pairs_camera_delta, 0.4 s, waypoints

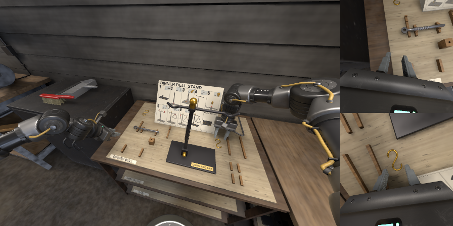R 306 143 689, -6 86 51, -94 -22 26, 46. L -315 113 656, 25 24 94, 83 45 -33, 32. Base. Head 0 41. Camera 1396, 0 -75 -66

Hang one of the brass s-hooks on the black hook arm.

R: position x=-4 y=+26 z=+16 rotation rx=+0.4 ry=-0.1 rz=+0.0 | L: position x=+0 y=+0 z=+0 | base forward=+0 left=+0 turn_left=+0.0
